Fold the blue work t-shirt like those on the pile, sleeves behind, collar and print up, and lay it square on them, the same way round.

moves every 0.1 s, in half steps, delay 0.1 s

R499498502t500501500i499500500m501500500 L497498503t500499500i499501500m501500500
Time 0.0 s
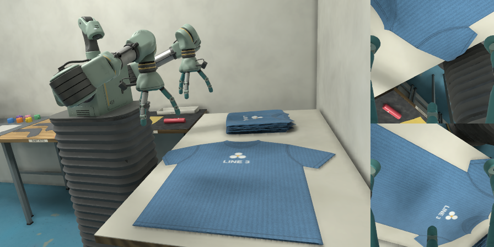C516 R466550473500600500534500594142t500418647i571541647m429541647e423512422 L502545538500600500466500406142t500582647i571459647m429459647e504493607

R500500497500496500500t500509500i492496500m508496500 L499502504500496500500t500491500i492505500m508505500
R501506490500490500500t500512500i490494500m510494500 L502508507500490500500t500488500i490506500m510506500
R501512480500482500500t500511500i491494500m509494500 L505514507500482500500t500489500i490505500m510506500
R502516476500478500500t500508499i491495499m509495499 L506518508500478500500t500492500i491505500m509505500
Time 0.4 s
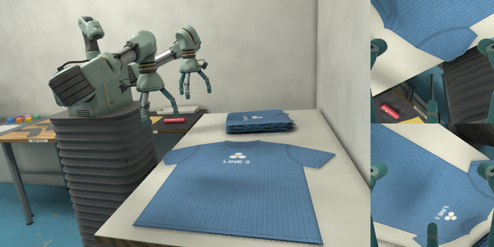C516 R466551472500600500530500595128t500428647i562536647m438536647e422513421 L502546538500600500470500405128t500572647i562464647m438464647e504493608

R503518471500476500500t500506500i491495500m509495500 L507522511500476500500t500494500i490506500m510506500
R504520467500474500500t500505500i491495500m509495500 L508524512500474500500t500495500i490506500m510506500
R504522464498470499500t500506500i490494500m510494500 L510526513500470500500t500495500i491506500m510505500
R505524463498468499500t500507500i490494500m510494500 L510528513500468500500t500493500i490506500m510506500
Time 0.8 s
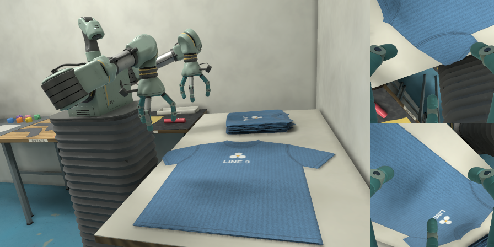C516 R467555466500600500516500599107t500436647i552530647m448530647e418514419 L504550539500600500484500401105t500564647i551471647m449471647e505497609

R507524461498466499500t500508500i490494500m510494500 L511530515498466499500t500492500i490506500m510506500
R506526458500466500500t500508500i490494500m510494500 L510530513498466499500t500492500i490505500m510506500
R506526458500464500500t500508500i496498500m504498500 L511532515500464500500t500492500i496502500m504502500
R505528457500464500500t500508500i496498500m504498500 L511532515500464500500t500491500i496502500m504502500
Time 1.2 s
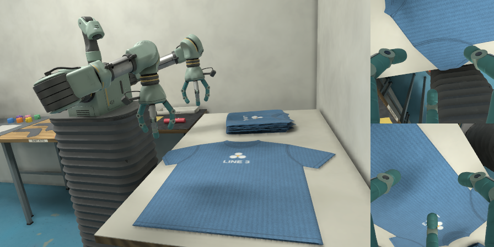C516 R468561457500600500492500600080t500447647i539523647m461523647e413516417 L506556542500600500508500400080t500553647i539477647m461478647e507502612

R506528455498462499500t500508500 L513536516500462500500t500491500
R506530453498462499500t500502500i495497499m505497499 L513536516500462500500t500500499m503502499
R507530451500460500500t500510498i484491496m516491496 L511536517500460500500t500493499i489507498m511507498
R507530451500460500500t500503499i497498499m503498499 L511536517500460500500t500496500i499500500m500500499
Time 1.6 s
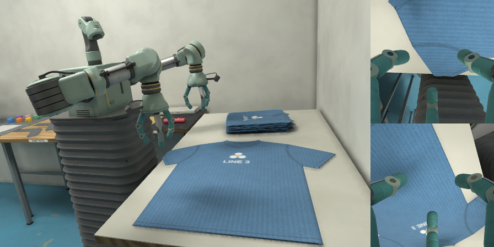C516 R469566450500600500471500596071t500453647i536521646m464521646e409517416 L508562544500600500528500404073t500548647i537478647m463479646e508506614

R509530452500460500500t500512498i491494498m509494498 L513536516500460500500t500492499i493504498m506504499
R507530451498460499500t500499501i508505502m492505502 L513536516500460500500t500499500i505497500m495497501
R507532451498460499500 L514536517501460498500t500501500
R507530451498460499500 L513536516500460497500i505497501
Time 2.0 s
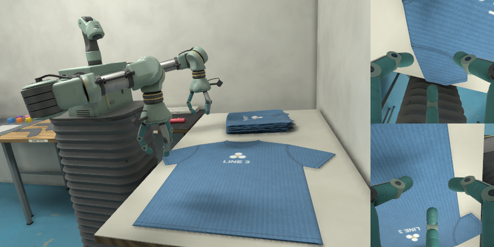C516 R471572441500600500449500586059t500460646i531518646m469518646e406518415 L511569546499600500551500414063t500541646i533481646m466481646e508512616

R507530454500460500500 L513536516498460499500
R507528454500460500500 L513534516498460499500
R506528455500462500500i501500500m499500500 L513534516500462500500
R506528455498462499500 L511532515500464500500
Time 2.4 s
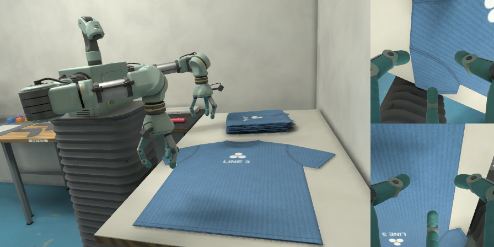C516 R473578431500600501427499569069t500457647i537522647m463522647e404520414 L514576549500600500573500432069t500543646i537479647m463479647e508519619

R506526458498464499500 L511532515500464500500
R506526458498466499500 L511530515500466500500
R507522461498468499500 L511528515500468500500
R505522463500470500500 L510528513500470500500
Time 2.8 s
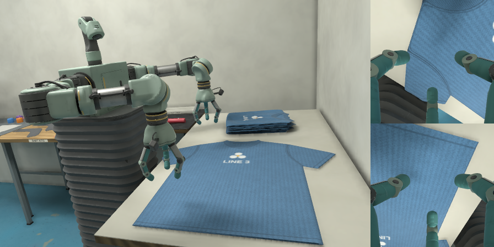C516 R474583424500600500416500554069t500457647i537521647m463521647e404521414 L516582551500600500584500446069t500543646i537479647m463479647e508523621

R504520467500472500500 L508526512500472500500
R504520470500474500500 L508524512500474500500
R503516474498476499500 L507520511500476500500
R504514477498478499500 L505518509498478499500
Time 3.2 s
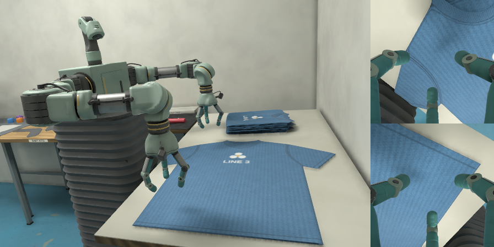C516 R475587418500600501408499538069t500457647i537521647m463521647e404522414 L518587553500600500592500462069t500543646i537479647m463479647e508527622

R501510483498484499500 L504512508498484499500
L500506506
hold
R499496502500500500500
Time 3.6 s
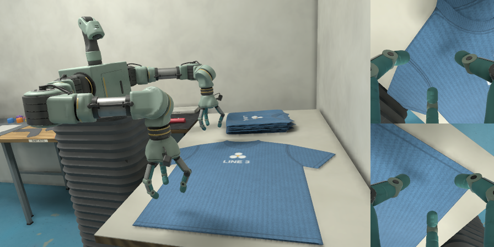C516 R476589414500600500404500530069t500457647i537521647m463521647e405523414 L519589554500600500595500470069t500543646i537479647m463479647e508529624

L499498502
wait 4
R498492506 L496496505
hold
hold
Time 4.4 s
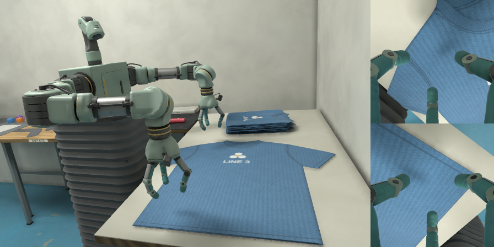C516 R476589415500600500404500530069t500457647i537521647m463521647e405523414 L518589554500600500595500470069t500543646i537479647m463479647e508530624

hold
R495522503 L494522500
R491546505 L488546498
R486564507 L485564496e497548487
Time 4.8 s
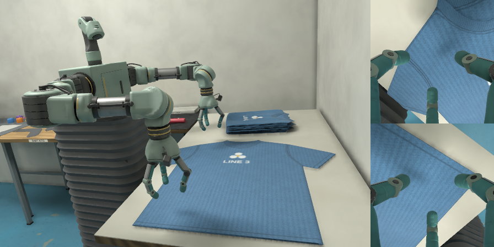C516 R475591415500600500405500530069t500457647i537521647m463521647e405523414 L518591554500600500595500470069t500543646i537479647m463479647e507530624

R488560505 L487562494e496550489
R489554504 L487556497
R492550504 L488550498
R492544504 L492544501
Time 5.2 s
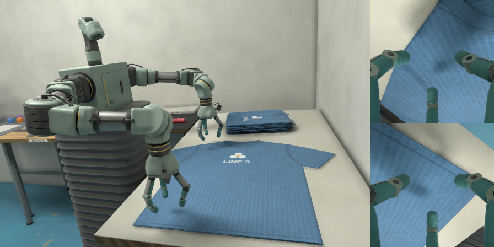C516 R473602415500600500404500530069t500457647i537521647m463521647e404529414 L516602553500600500595500470069t500543646i537479647m463479647e507538623

R493538505 L494538500
R495532503 L496534502
R497526503 L497528500
R499520502 L497522503
